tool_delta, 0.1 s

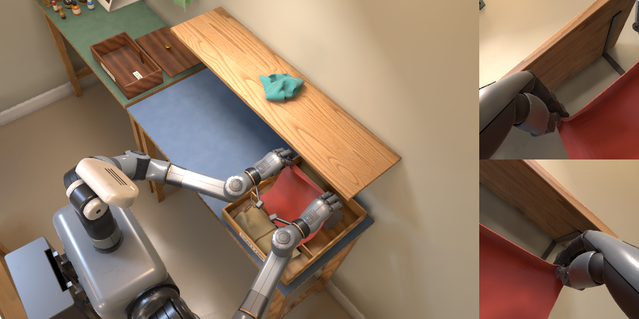R 354 1185 654, 67 53 51, 42 -85 32, 0, tips 17 58 118, 25 67 124, 6 68 124, -14 62 120. L 232 1180 806, 70 52 49, -43 85 -30, 0, tips 12 -51 119, 24 -49 124, 6 -66 122, -13 -54 121. Base. Camera 2259, 4 82 57, 100 -5 0

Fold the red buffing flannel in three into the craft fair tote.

R501502523503501500500t504516490i499485495m500493498r500502500 L498497523497500500500t509480490i498519491m500502499r500500500 B500500500
